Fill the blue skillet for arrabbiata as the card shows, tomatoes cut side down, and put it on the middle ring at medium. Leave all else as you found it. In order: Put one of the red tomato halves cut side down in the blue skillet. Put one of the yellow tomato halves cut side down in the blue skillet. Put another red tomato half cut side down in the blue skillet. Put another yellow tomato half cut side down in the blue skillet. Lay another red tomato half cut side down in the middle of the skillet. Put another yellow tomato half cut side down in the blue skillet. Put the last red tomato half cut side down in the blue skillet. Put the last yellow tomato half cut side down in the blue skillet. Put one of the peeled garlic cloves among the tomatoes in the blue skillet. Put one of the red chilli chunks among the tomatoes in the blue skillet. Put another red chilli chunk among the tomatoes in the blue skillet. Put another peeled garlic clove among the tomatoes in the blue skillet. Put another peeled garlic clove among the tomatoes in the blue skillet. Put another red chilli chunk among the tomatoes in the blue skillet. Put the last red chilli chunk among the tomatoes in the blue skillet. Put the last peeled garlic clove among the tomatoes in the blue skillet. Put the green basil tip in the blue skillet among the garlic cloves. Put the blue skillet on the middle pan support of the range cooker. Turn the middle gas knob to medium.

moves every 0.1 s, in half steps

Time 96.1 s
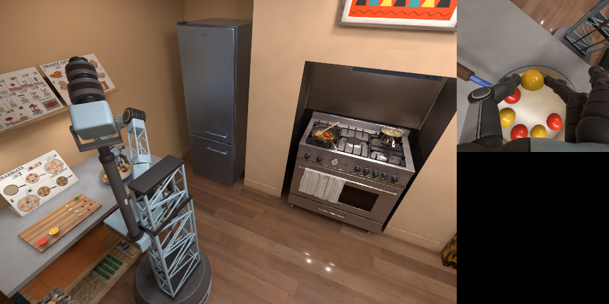C535 R284802630551585489505484401044t500464676i530610667m500532678r470611667e340678603

R485544494514514471500
R489556495512514471500
R494558497508510481500
R496552498
R498532500
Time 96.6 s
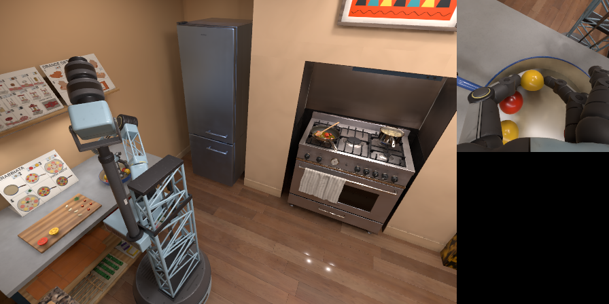C535 R283815629564577489494491401044t500464676i530610667m500532678r470611667e325690604

R498518500t500503499m500496499r500499501
R498506500500500500500t500501500m500499500r500499500
Rt500499500m500501500r500500499
Rr500501499
Rt500499500m500501500
